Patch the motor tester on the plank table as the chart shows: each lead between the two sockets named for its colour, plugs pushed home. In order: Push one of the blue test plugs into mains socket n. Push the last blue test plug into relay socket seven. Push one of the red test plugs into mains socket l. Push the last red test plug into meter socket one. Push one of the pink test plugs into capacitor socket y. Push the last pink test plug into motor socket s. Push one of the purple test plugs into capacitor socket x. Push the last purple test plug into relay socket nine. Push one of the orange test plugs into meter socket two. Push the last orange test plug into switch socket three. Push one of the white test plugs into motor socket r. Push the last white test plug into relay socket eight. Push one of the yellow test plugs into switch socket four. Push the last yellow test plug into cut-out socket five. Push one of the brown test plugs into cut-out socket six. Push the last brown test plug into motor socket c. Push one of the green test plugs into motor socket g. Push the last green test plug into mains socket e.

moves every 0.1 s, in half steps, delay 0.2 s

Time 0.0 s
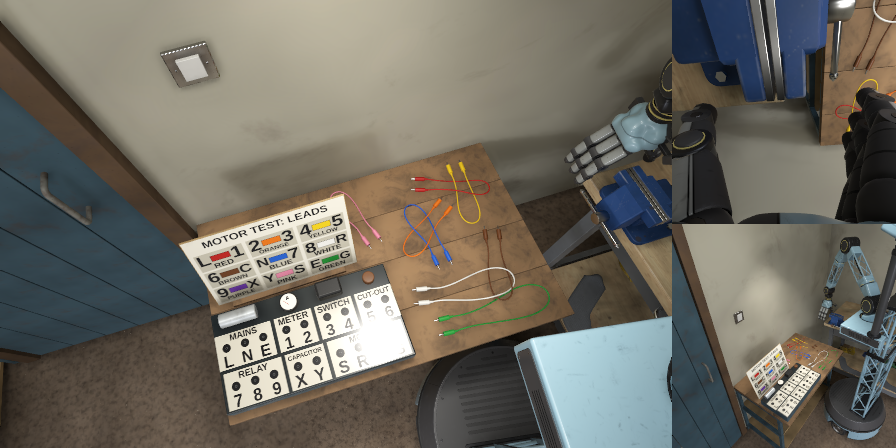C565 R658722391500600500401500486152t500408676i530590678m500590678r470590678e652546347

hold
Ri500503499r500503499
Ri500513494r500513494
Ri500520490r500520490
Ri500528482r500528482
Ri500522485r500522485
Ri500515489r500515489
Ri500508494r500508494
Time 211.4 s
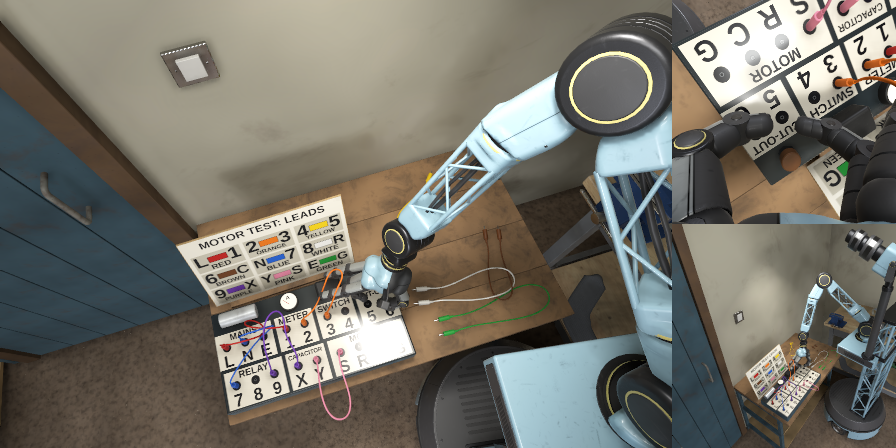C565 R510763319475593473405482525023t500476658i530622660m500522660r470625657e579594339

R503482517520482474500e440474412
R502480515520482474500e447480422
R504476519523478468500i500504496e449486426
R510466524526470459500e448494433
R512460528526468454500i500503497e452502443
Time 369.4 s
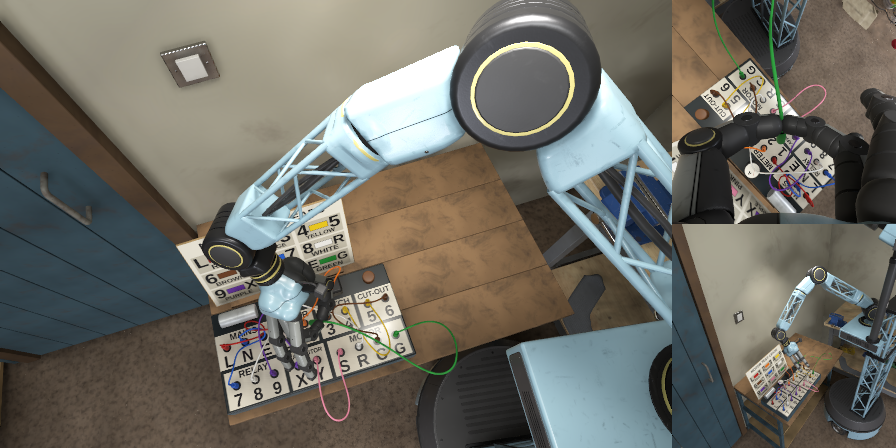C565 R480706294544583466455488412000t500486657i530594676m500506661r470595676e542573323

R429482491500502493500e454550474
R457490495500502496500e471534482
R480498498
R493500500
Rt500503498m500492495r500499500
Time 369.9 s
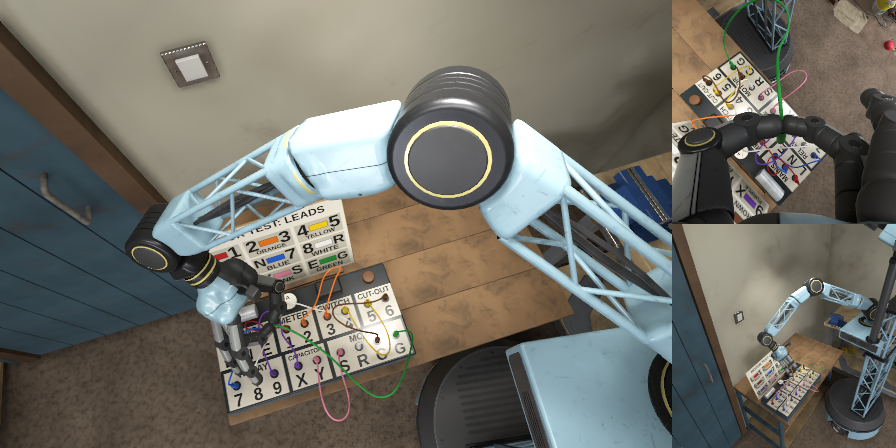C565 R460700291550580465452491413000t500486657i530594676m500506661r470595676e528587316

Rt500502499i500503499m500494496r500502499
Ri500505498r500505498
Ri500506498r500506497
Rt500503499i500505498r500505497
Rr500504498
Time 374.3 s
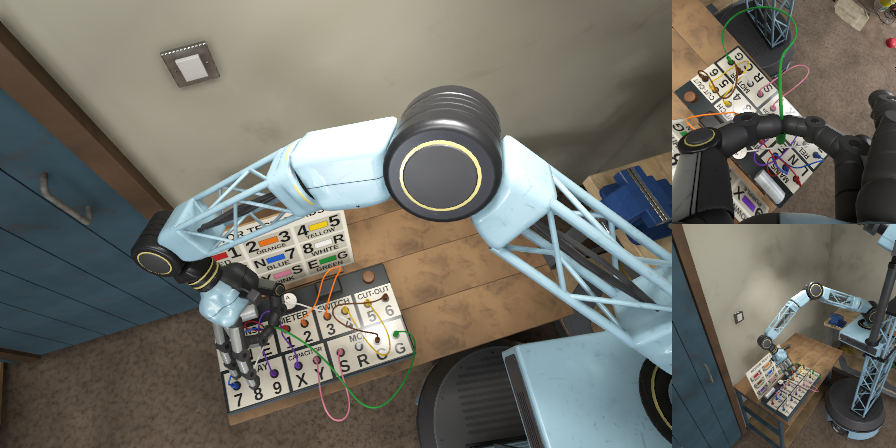C565 R460708291549580465452491413000t500486658i530602673m500506661r470602673e527594316

R500542500e500544500
R500540500e500542500
R503540501e500540500
R502540499e500540500
R500540500e500542500
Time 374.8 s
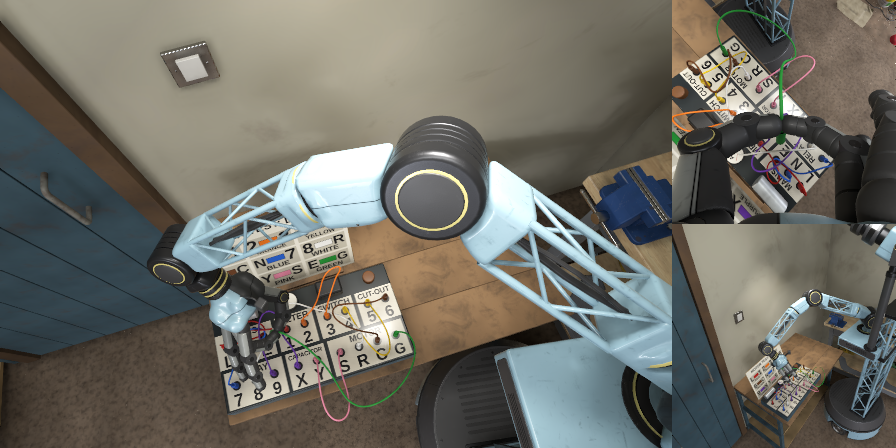C565 R460720291549580465452491413000t500486658i530602673m500506661r470602673e527607316

R500542500e500542500
R500540500e500542500
R502540499e500542500
R503538501e502540499
R501530502e502536499
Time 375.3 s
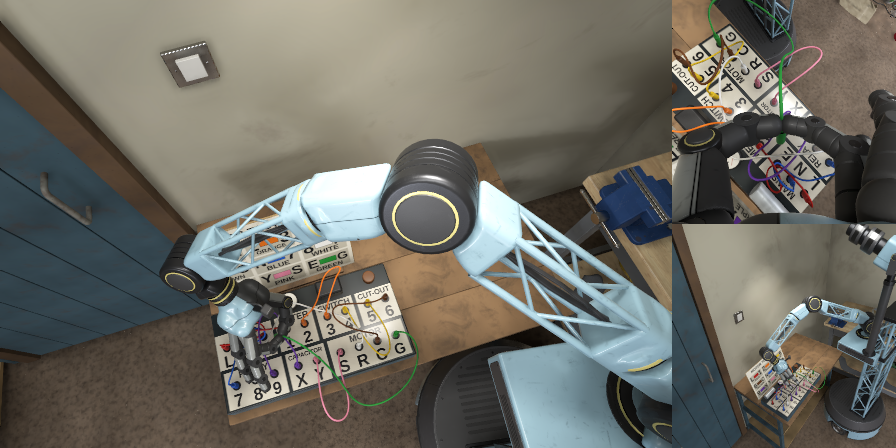C565 R460732291549580465452491413000t500486658i530602673m500506661r470602673e527618316

R500518500e502526499
hold
hold
hold
hold
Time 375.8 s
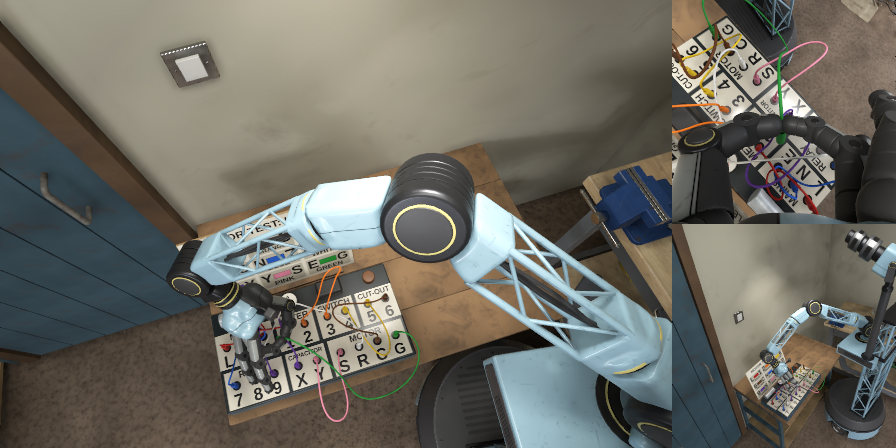C565 R460737291549580465452491413000t500486658i530602673m500506661r470602673e527626316

hold
R498510501
R493520504
R488536507
R483548510
R478552511
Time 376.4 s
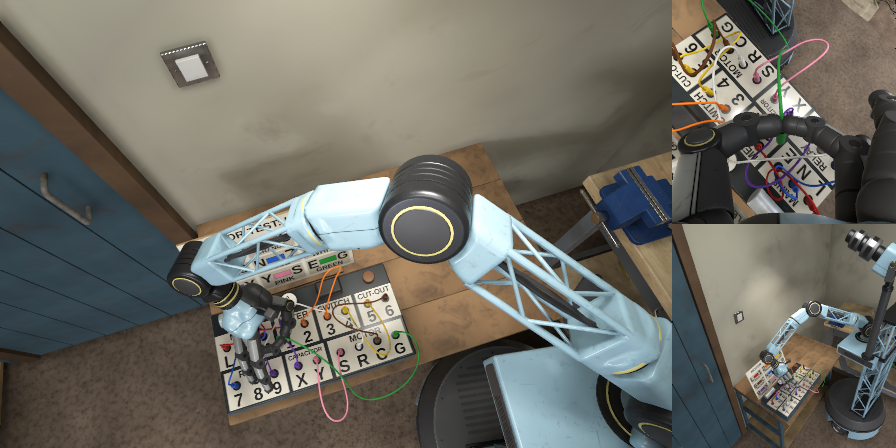C565 R459740292549580465452491413000t500486658i530602673m500506661r470602673e526627316

R477552509
R479548508
R479544508
R483538506
R486534504
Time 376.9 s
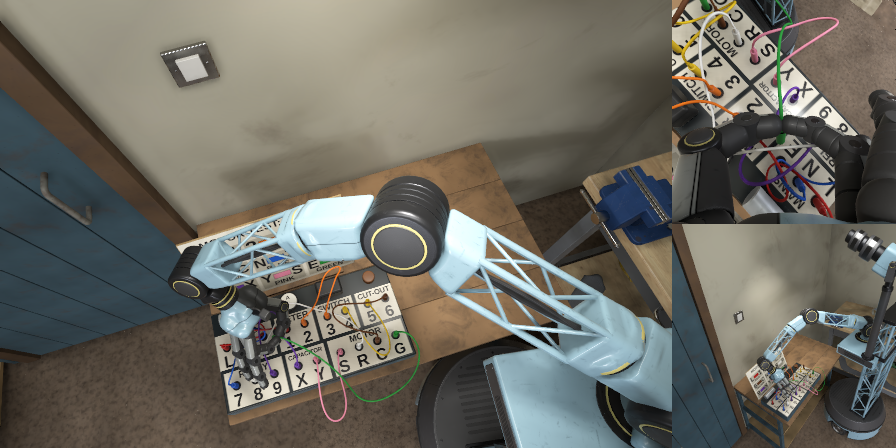C565 R454753294550579465452491413000t500486658i530602673m500506661r470602673e520641315

R489530504
R490528503
R492522502
R496516500
hold
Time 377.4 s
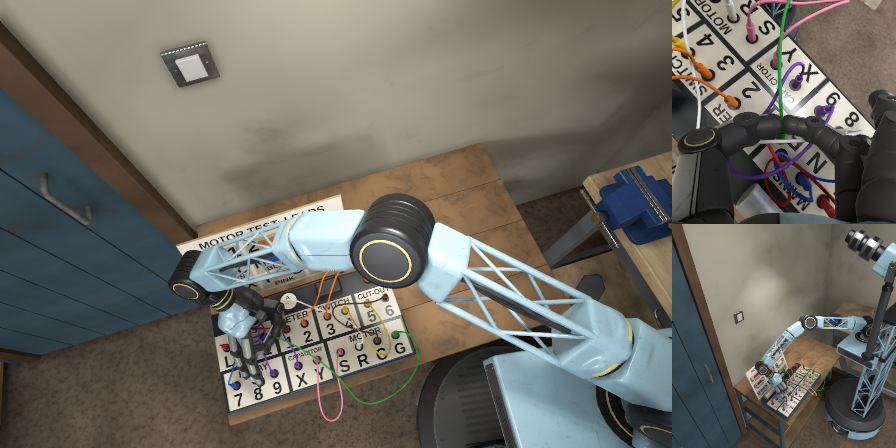C565 R449762296549580465452491413000t500486658i530602673m500506661r470602673e517651314

Ri500499500m500493496r500499500
Rt500504498i500497501m500492495r500496502
Ri500495502m500491494r500495502
Rt500505498i500495502m500490494r500495502
R500502500t500506497i500496502m500488493r500496502
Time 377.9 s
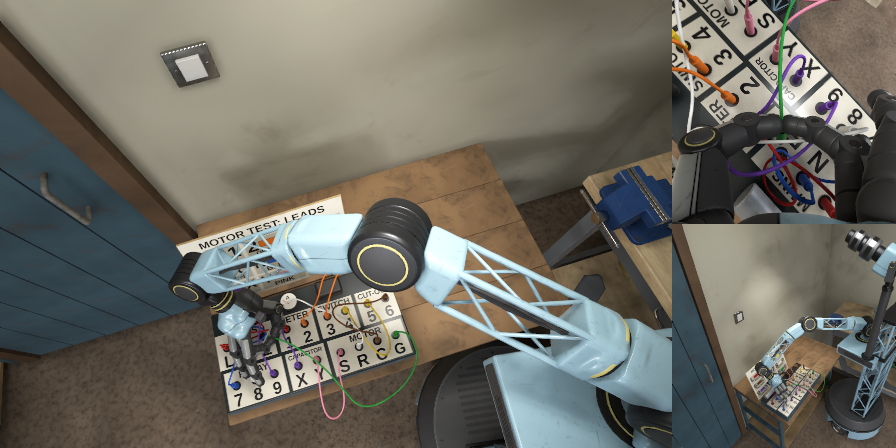C565 R449764296549580465452491412000t500486658i530600674m500506661r470600674e516653314

R498506501
R494508501r500498501
R490508503i500499501
R485506507
R485502507
